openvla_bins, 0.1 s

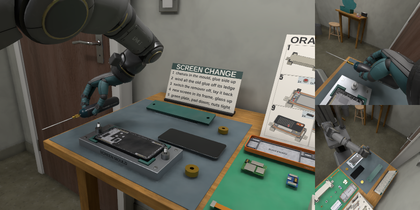R -174 11 584, -31 95 -6, -80 -22 56, 21, tips 13 21 104, 20 55 105, 6 55 105. Base. Camera 286, 2 -94 -34

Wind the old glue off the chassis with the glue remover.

141 118 121 139 130 120 19 128 128 128 128 128 128 128 128 128 128 128 128
